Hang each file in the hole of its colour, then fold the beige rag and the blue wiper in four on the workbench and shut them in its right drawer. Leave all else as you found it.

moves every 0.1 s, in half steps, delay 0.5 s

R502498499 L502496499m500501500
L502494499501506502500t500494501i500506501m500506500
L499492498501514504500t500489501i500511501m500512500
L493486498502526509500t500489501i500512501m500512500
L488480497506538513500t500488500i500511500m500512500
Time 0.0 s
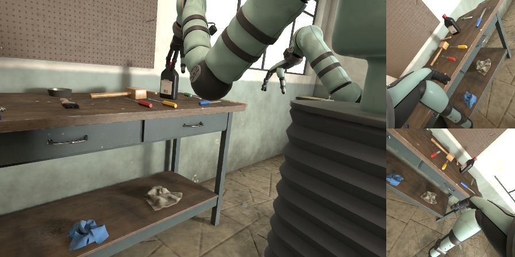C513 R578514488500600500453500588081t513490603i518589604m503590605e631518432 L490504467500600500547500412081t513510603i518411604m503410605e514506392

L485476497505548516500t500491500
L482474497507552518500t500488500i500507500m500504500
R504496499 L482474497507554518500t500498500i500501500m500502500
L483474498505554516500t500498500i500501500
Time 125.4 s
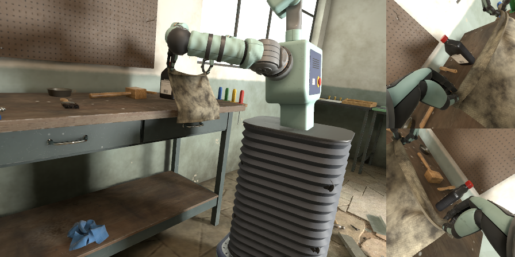C513 R519506633489599505411488543002t512534603i519548605m503548605e608492653 L473506587495599511543512411001t513466603i517452605m504453604e491480488

R466536540507508512500 L463534540510490510500m500505498
R488532517504506505500 L487532518505492506500
R511530491499504498500 L512530493497496500500
R532528469497502492500 L535526470492498493500
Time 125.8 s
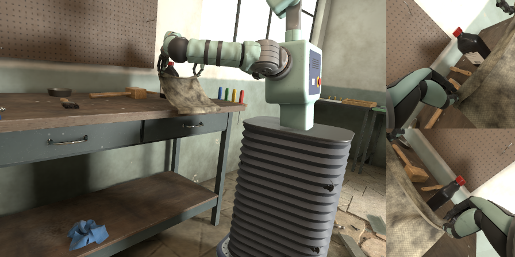C513 R507512646479597513418475551002t512534603i519548605m503549605e604499651 L460512599487597522551525418001t512466603i517452605m504452604e492487498

R546524455493502488500 L548524457488500492500
R551524452489500486500 L551524452485500491500
R551524455489500486500 L552526453484500490500
R551526455489500483500 L552526453484500490500
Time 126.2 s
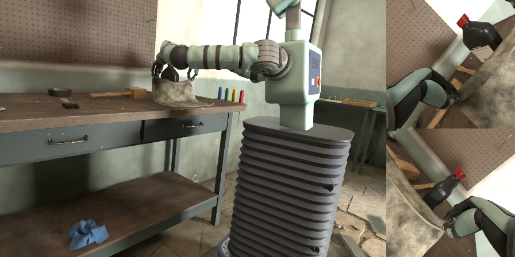C513 R502520650476596515421472555002t512534603i519548605m503549605e603504649 L456520604484596524554529421001t512466603i517452605m504452604e493492502

R549526453489500483500 L552524453484500490500
R548522454490500485500i498489496 L549524456484500490500
R545520457489500486500 L546522458486500488500
R535516467491500489500 L536516469488502492500
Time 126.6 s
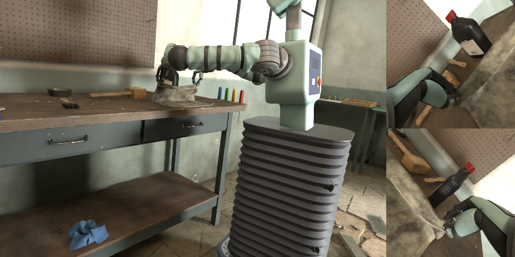C513 R513526640485598509419482557002t512534603i519548605m503549605e606506650 L466526594490598514556517419001t512466603i517452605m504453604e492493494

R524510479494500492500t503516494 L524508479493502495500
R514504492i499489495 L513502490496500498500
R506498498 L506498498
L504496499499500498500
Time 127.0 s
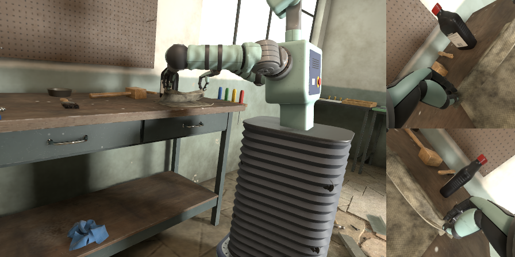C513 R523531630496600502418496558002t512533603i518547605m503548605e608507651 L476532583498600504557504418001t512466604i517452605m504453604e491492488

Ri499488495
L503496500
hold
hold
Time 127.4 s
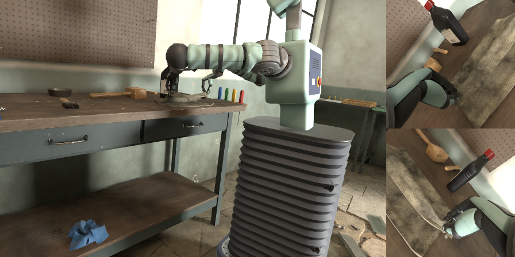C513 R526533627500600499418500558002t511533603i518547605m503548605e609507651 L479533581500600500557500418001t512466604i517452605m504453604e491492486

R506496501 L506496501
L507496502
L506496501
hold
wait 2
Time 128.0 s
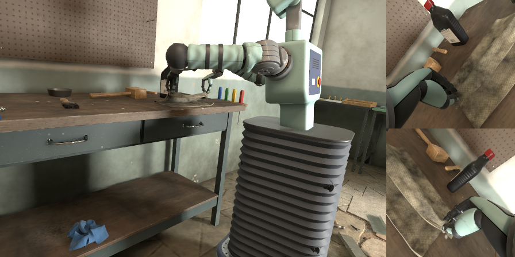C513 R526533627500600499418500558002t511534603i518547605m503548605e609507651 L479533580500600500557500418001t512466604i517452605m504453604e491492486

hold
R508506494500508500500 L506506495500490500500
R510518487502518499500 L510518487501482502500
R513528482503522500500 L514528479501478502500
R517534479501522502500 L515534478498478501500
R516532482500514500500 L516532482498486501500
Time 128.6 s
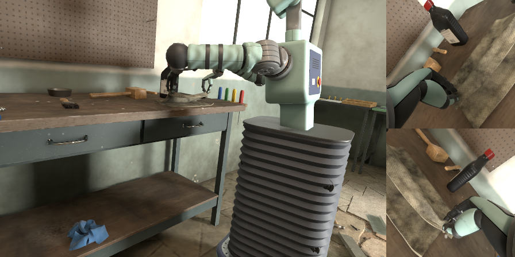C513 R526533627500600499418500558002t511534603i518547605m503548605e609507651 L479533581500600500557500418001t512466604i517452605m504453604e491492486

R514526489 L516526488t503484493
R509514493 L511514494
R508504497 L506504498i500512495
R506500498t503508497i499495498m501499499 L506498498t502492496i500506497m500500499
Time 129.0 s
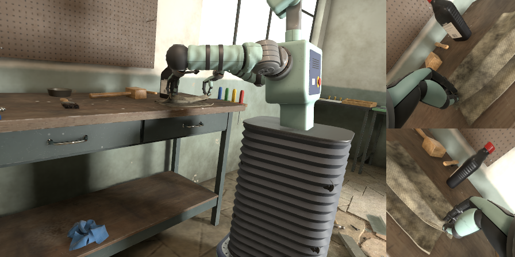C513 R528538624500600501426500568002t511533603i518547605m503548605e607509649 L481538577500600501568501426001t512466604i517452605m504453604e492494485

R506498498t502494500i500507500m500507500 L506496498t501506500i501494500m500491501
R506496495t502484501i500514500m500513500 L508496497t501516501i500486500m500485501
R508496497t502482501i500515500m500513500 L508496497t501518501i500485500m500486501
R508496497 L508496497i500489500
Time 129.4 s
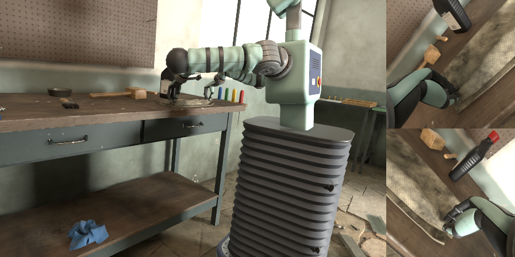C513 R530543622500600500429500571002t511533603i518547605m503549605e607512649 L483544575499600500570501429001t512466604i517452605m504453604e492496483

R508496497t500494500i500505500 L509496495t500507500i500496500m500497500
R508496494i500501500m500501500 L508496494t500502500
R508496494 L506496495
R508496494 L508496497
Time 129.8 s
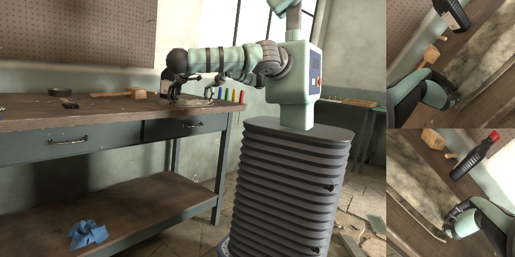C513 R530544621500600500429500571019t513525604i518556605m503557605e607512649 L484544574499600500570501429018t513474604i518444605m504443605e492496483

R508494497 L508492497
R508476497 L509474495
R508456494t500497500i500503500m500503500 L509456495t500503500i500497500m500497500
R505442493500496500500t500491500i500509500m500509500 L510442497500504500500t500509500i500491500m500491500e497464500
